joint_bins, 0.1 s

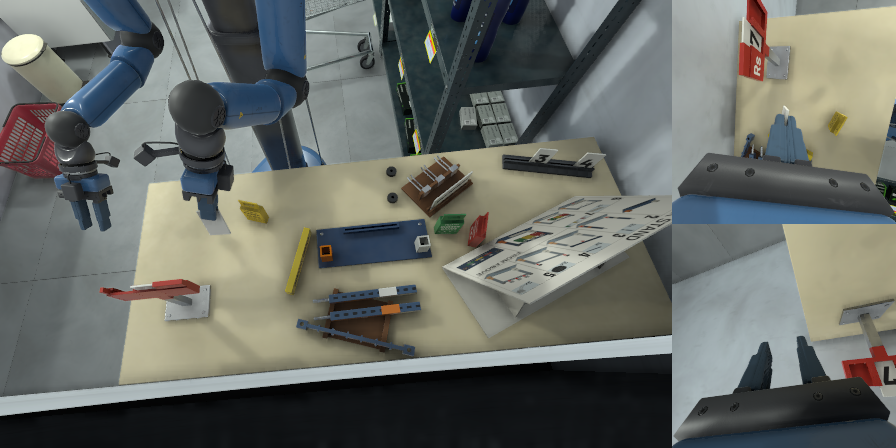R joints 8 -16 119 3 -61 -10, 482 -260 136, 67 -4 -74, -1 100 -7, 36. L joints -14 10 126 9 -113 111, 492 84 271, 34 -23 -91, -94 -8 -33, 3. Torso joints 832. Base. Camera 740 386 848, -38 -9 -92, -8 99 -6

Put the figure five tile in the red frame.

128 128 128 128 128 128 99 123 140 112 131 128 137 0 128 128 128 128
